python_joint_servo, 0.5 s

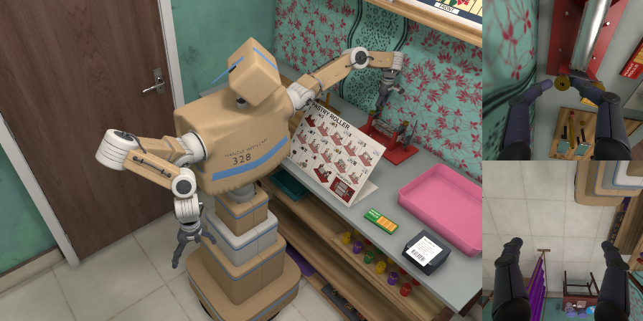R joints -13 134 16 133 -56 28 64, 274 -383 229, 0 0 -100, 0 100 0, 126, tips 0 -74 146, 0 74 147. L joints 3 109 -56 47 -57 47 155, 74 800 162, -1 4 -100, 23 -97 -4, 31, tips 0 24 146, 0 -24 147. Torso joints 503. Base. Camera 961 -687 1345, -58 42 -69, 60 80 -2
right.servo_j([-0.228, 2.338, 0.280, 2.323, -0.982, 0.480, 1.111])
right.gripper.move(0.126)
right.move_thumb(0.000, -0.074, 0.146)
right.move_index(0.000, 0.074, 0.147)
left.servo_j([0.052, 1.901, -0.981, 0.813, -0.999, 0.827, 2.713])
left.gripper.move(0.031)
left.move_thumb(0.000, 0.024, 0.146)
left.move_index(0.000, -0.024, 0.147)
torso.move(0.503)
base.move(0.000, 0.000, 0.000)

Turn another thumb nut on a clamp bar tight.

left.servo_j([0.044, 1.901, -0.984, 0.810, -0.992, 0.836, 2.703])
left.gripper.move(0.018)
left.move_thumb(0.000, 0.019, 0.146)
left.move_index(0.000, -0.014, 0.147)
